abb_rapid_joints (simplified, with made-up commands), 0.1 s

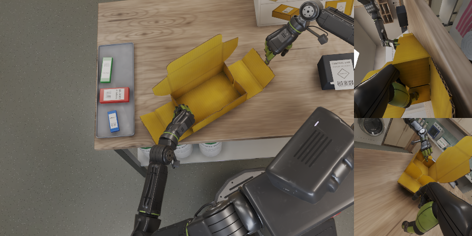R joints 65 56 -70 80 118 -75 -77, 473 -264 913, -1 9 -100, -3 100 9, 38, tips 15 9 124, 15 81 126, 6 43 74, -10 40 66, -21 39 60. L joints 12 51 -33 115 77 -22 -95, 479 141 906, 86 -19 -47, 14 98 -14, 0, tips 14 -37 124, 17 -51 125, 6 -44 64, -10 -43 57, -22 -42 52. Torso joints 436. Base. Camera 9 262 2179, 33 -7 -94, -47 -88 -10
T_ROB_R: MoveAbsJ [64.8,56.4,-69.6,79.9,117.9,-74.7,-77.4], v10, fine, tool0;
T_ROB_R: g_MoveTo 38.0;
T_ROB_R: Set_thumb [15.1,9.3,124.5];
T_ROB_R: Set_index [15.4,81.2,125.6];
T_ROB_R: Set_middle [6.1,43.4,74.0];
T_ROB_R: Set_ring [-9.6,40.3,66.1];
T_ROB_R: Set_little [-21.2,38.9,59.8];
T_ROB_L: MoveAbsJ [12.3,51.1,-33.3,115.3,77.0,-22.1,-94.8], v10, fine, tool0;
T_ROB_L: g_MoveTo 0.0;
T_ROB_L: Set_thumb [13.5,-36.9,124.1];
T_ROB_L: Set_index [16.7,-50.8,125.4];
T_ROB_L: Set_middle [6.2,-44.5,63.9];
T_ROB_L: Set_ring [-9.8,-43.1,57.2];
T_ROB_L: Set_little [-22.0,-41.7,52.0];
Set_torso [436.2];
Set_base [0.0,0.0,0.0];

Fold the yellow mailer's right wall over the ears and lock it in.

T_ROB_R: MoveAbsJ [62.0,56.0,-66.4,79.2,124.5,-74.2,-80.1], v150, fine, tool0;
T_ROB_R: g_MoveTo 39.9;
T_ROB_R: Set_thumb [15.1,9.7,124.4];
T_ROB_R: Set_index [15.0,84.6,125.5];
T_ROB_R: Set_middle [6.1,43.4,73.8];
T_ROB_R: Set_ring [-9.7,39.7,65.8];
T_ROB_R: Set_little [-21.0,38.9,59.8];
T_ROB_L: MoveAbsJ [12.1,50.5,-34.5,113.7,78.8,-20.2,-99.6], v80, fine, tool0;
T_ROB_L: Set_thumb [16.0,-44.7,121.9];
T_ROB_L: Set_index [17.7,-43.9,123.2];
T_ROB_L: Set_middle [6.2,-44.5,64.0];
T_ROB_L: Set_ring [-9.9,-43.1,57.2];
T_ROB_L: Set_little [-21.2,-41.2,51.5];
Set_base [0.1,0.1,0.0];
